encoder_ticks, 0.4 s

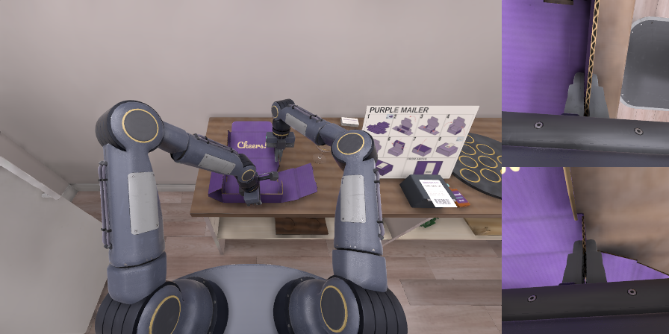R joints 5 73 36 46 -51 88 27, 607 -118 852, -21 0 -98, 0 -100 0, 2. L joints -10 54 17 105 -41 30 -32, 419 -30 817, 1 -26 -97, -100 0 -1, 3. Torso joints 504. Base. Head 0 52. Camera 48 0 1511, 61 0 -79, 0 -100 0
2104,2880,2463,2575,1469,3052,2358,2,1930,2660,2247,3244,1580,2390,1683,3,504,0,0,2048,2048,2640

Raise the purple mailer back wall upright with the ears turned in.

2157,2730,2446,2893,1389,2789,2520,0,1932,2667,2246,3240,1580,2389,1681,0,503,0,0,2048,2047,2640
